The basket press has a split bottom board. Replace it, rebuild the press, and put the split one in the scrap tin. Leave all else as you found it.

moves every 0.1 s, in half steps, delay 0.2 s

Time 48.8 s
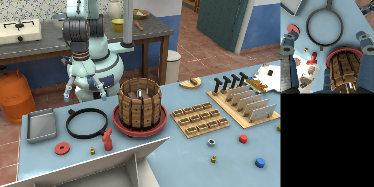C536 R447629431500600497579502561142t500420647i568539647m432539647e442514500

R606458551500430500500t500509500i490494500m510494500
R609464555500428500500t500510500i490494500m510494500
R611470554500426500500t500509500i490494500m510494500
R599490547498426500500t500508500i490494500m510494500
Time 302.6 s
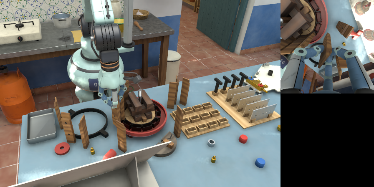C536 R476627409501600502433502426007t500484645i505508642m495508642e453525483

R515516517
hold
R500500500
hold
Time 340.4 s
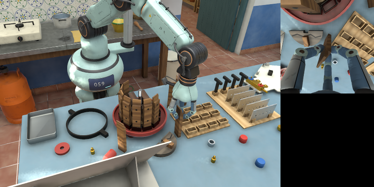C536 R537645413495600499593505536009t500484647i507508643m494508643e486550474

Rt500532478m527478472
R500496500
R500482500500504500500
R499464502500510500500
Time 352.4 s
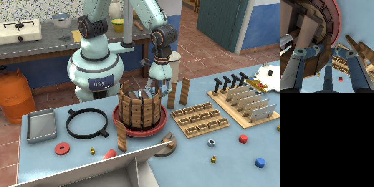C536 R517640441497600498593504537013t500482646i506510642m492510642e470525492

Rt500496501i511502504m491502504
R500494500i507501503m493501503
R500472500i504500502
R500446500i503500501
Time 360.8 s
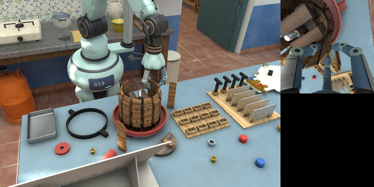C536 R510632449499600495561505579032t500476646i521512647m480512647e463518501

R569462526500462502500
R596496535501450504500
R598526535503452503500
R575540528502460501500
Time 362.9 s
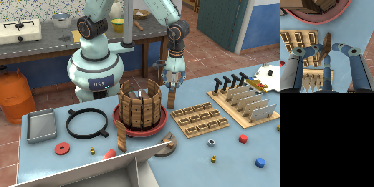C536 R534642458499600495515505599026t500479646i518511646m481510647e477525498

Rt500501500i500499500m501499500
Rt500513494i485490491m515490491
R500496500t500525485i471482478m528482478
R500482500t500533476i464478466m536478466
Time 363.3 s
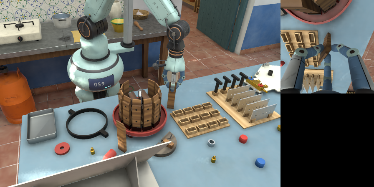C536 R534642458499600495515505599020t500482647i515510647m485510647e477525498

R498462500i474480474m527479473
R484442502t500533478i473479473m528479472
R465430507t500532479i473479473
R431438514502500500500
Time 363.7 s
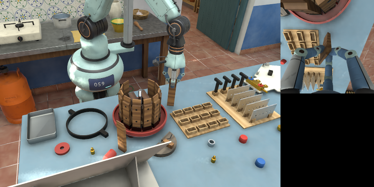C536 R533637458499600495515505599007t500485645i505508642m495508642e476524499

R402456519
R388472521
R392486515502502501500
R418498488
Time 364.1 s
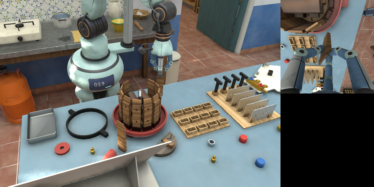C536 R517625461500600495515505599007t500485646i505508642m495508642e461515507

R448508460
R475518453
R491524463
R495516481
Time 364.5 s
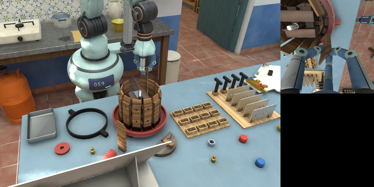C536 R501625457500600497516503599007t500485646i505508642m495508642e452511511

R499506494
hold
hold
hold
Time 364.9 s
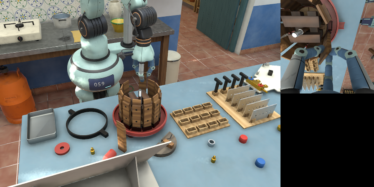C536 R500628453500600497516503599007t500485646i505508642m495508642e454513508

R500504500
R500508500
R500512500
R500512500
R500512500
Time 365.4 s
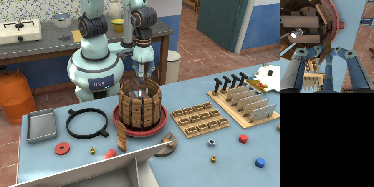C536 R500629453499600497516503599007t500485646i505508642m495508642e455513507

R500510500500500498500
R500510500
R498512500
R500512500
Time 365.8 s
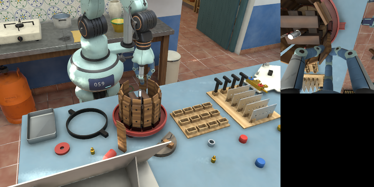C536 R500631453500600497516503599007t500485646i505509642m495508642e455514506

R500510500
R500510500
R500512500501500498500
R500510500
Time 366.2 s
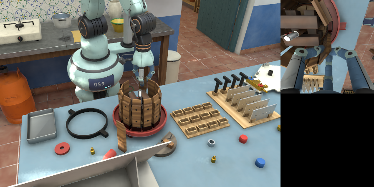C536 R500633454500600497516503599007t500485646i505508642m495508642e456514505

hold
R500500500
hold
hold
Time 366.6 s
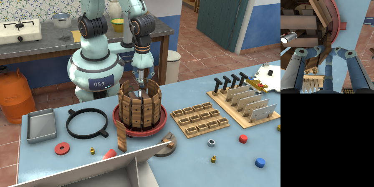C536 R500635454501600497516503599007t500485646i505509642m495508642e457514504

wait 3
Rt500519490i483487487m517487487
Rt500502499i498499499m502499499
Rt500498500i501501500m499501500
R500500500t500496500i503502500m497502500
Rt500494500i507503501m492503501
Rt500493500i510502502m490502502
Ri511502503m489502503
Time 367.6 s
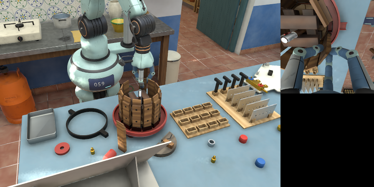C536 R500635454501600497516503599014t500481646i507510643m492510643e457514504

Rt500498500i509501502m492501502
R500486500i506501502
R500460500m497500501
R497432497500504500500t500500501i502500501m498500501
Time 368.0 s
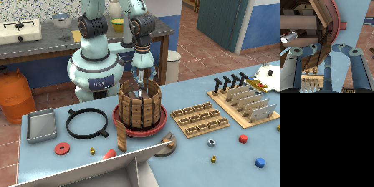C536 R500635454501600497516502599030t500475646i518512645m481512646e457514504

R495408489500510502500
R488414462500518502500
R474448416500526502500i501500500m499500500
R465486381500528502500
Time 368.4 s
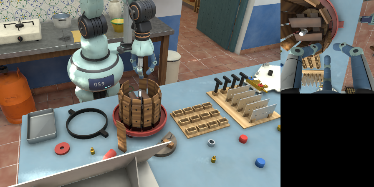C536 R500619451501600497521503598033t500475647i521512646m479512647e452512510

R462512367499528502500
R460524368499526502500
R459528372499524502500
R459532374496524501500
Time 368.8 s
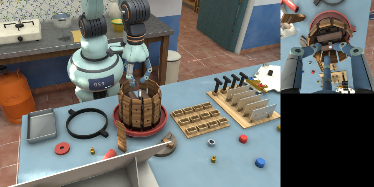C536 R492616426499600497540503592034t500475647i522512646m478512647e454516500

R462538378496526501500
R470544400496524501500
R482546437496518501500
R490538468496512501500
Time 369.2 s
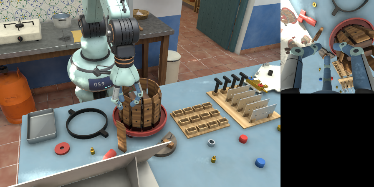C536 R484623400498600497556504583034t500475647i522512646m478512647e457527480

R497520488
R500506498
hold
hold
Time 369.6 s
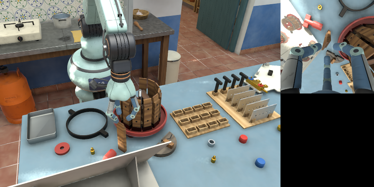C536 R482630394497600496562505578034t500475647i522512646m478512647e458534473

R500522500
R500542500
R500554500
R500552498
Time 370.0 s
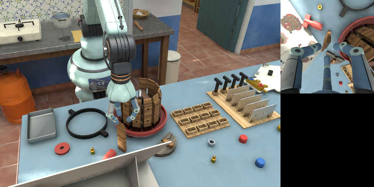C536 R482631394497600495562505578034t500475647i522512646m478512647e458535472

R500552500
R500544500t500506499i496498500m505498500
R500526500
R500506500500498500500t500506500
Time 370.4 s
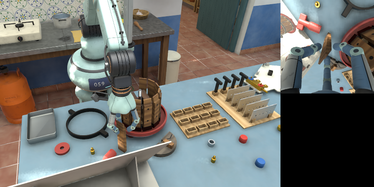C536 R482644394497600496562505578034t500475647i522512646m478512647e459539469

Rt500505500i496498500m505497500
R500500500500500500500t500504500i496498500m504497500
Rt500501500m505497500
R500500500t500507497i492495496m508495496
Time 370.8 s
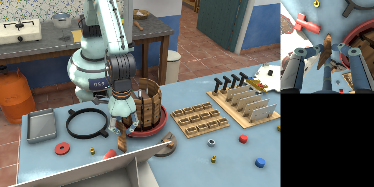C536 R482646394497600496562505579022t500482647i517510647m484510647e459540468

Rt500520489i478486485m522486484
Rt500531479i467480471m533480470
Rt500534476i470479472m530478470
Rt500533477i473480473m527479472
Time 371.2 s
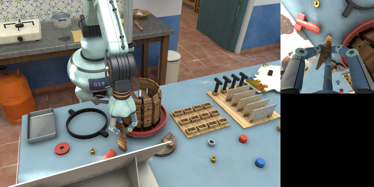C536 R482646394497600496562505579009t500484646i507508643m494508643e459540468

Rt500532479i474480474
R500496500
R500480500500498500500
R500458500500496500500
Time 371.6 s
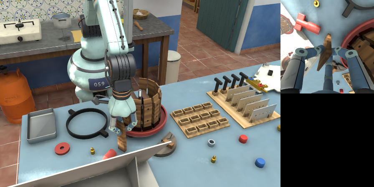C536 R482646394497600496562505579007t500485645i505509642m495509642e459540468

R500432500500486500500
R500410500502476500500
R500390500502470500500
R499378502502466501500
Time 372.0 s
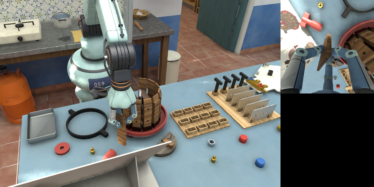C536 R482635394497600496555505583007t500485645i505509642m495509642e458536471

R501374510502462501500
R502380522502460500500
R506400556502456500500
R511428592502454500500
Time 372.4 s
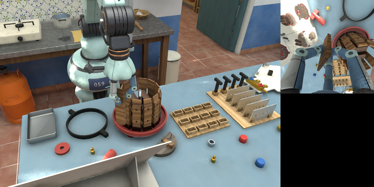C536 R482608395498600496532504595007t500485645i505509642m495509642e456530477

R516464618502458501500
R515490628502462501500
R515502628502464500500
R516506628502464500500
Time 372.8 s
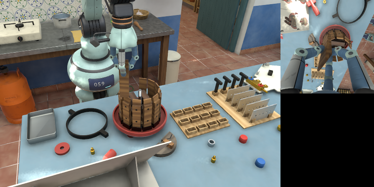C536 R484596416499600496500504600007t500485645i505509642m495509642e452518494

R515506624502466500500
R514504612502470500500
R510504588502476500500
R507504558502484500500
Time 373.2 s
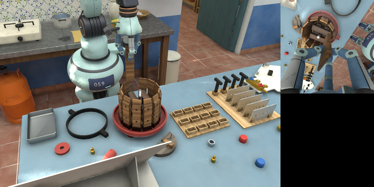C536 R487596440500600496476504597008t500485645i505509642m495509642e445510515

R503504528
R502502508502498500500
hold
hold
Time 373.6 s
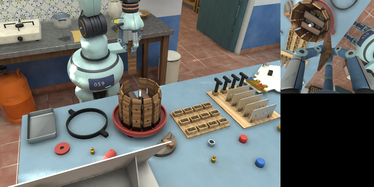C536 R489597454501600497464504593008t500485645i505509642m495509642e440508524

R500524500
R500552500
R500580500
R500602500500502498500
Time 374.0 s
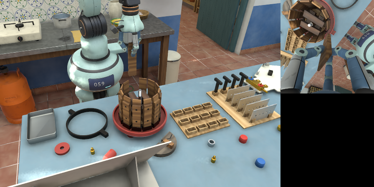C536 R489599454501600497464503593008t500485645i505509642m495509642e441508523

R501604498
R501598498i474479474
R503574495
R502552491
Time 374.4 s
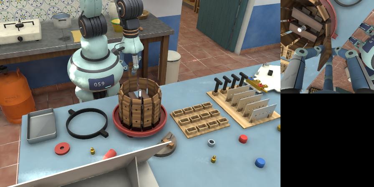C536 R489622453502600497464503593008t500485645i505509642m495509642e446509515

R502526493
R501508498
hold
hold
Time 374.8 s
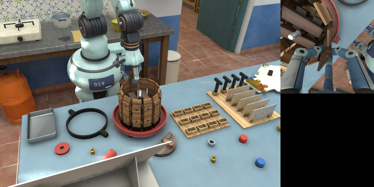C536 R490631452502600497464503593007t500485645i505509642m495509642e451512508

hold
R500504500
R500508500
R500512500
R500512500
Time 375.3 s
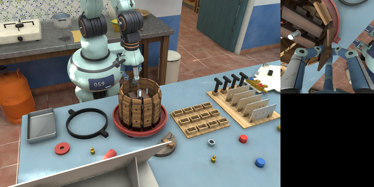C536 R490632452502600497464504593007t500485645i505509642m495509642e451512508

R500512500
R500510500
R500510500
R500510500
